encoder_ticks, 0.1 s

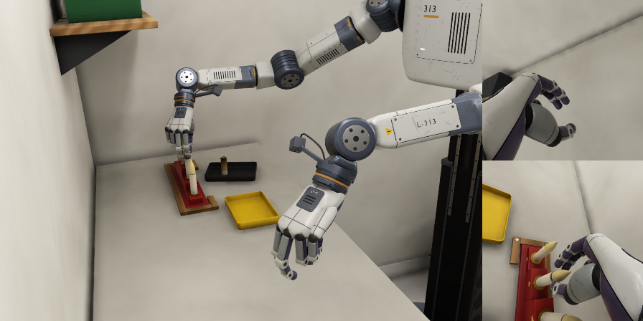R joints 40 44 -6 44 71 -78 -72, 593 -531 146, 0 0 -100, 74 67 0, 21, tips 15 29 124, 24 65 125, 7 65 126, -10 41 66, -22 39 60. L joints 73 18 -80 47 51 -52 42, 777 165 190, 0 1 -100, -100 -5 0, 32, tips 15 -23 125, 24 -70 125, 6 -71 126, -10 -40 66, -22 -39 60. Torso joints 877. Base. Camera 1223 646 648, -53 -76 -38, -80 59 -5
2506,2548,1976,2552,2861,1161,1231,21,15,29,124,24,65,125,7,65,126,-10,41,66,-22,39,60,2877,2252,1136,2587,2626,1453,2525,32,15,-23,125,24,-70,125,6,-71,126,-10,-40,66,-22,-39,60,877,0,0,2048

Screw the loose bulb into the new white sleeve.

2648,2522,1918,2350,2852,1080,1001,21,15,28,124,24,65,125,7,65,126,-10,41,66,-21,39,59,2877,2252,1136,2588,2626,1453,2525,32,15,-23,124,23,-71,125,6,-72,125,-10,-40,66,-21,-39,59,877,0,0,2048
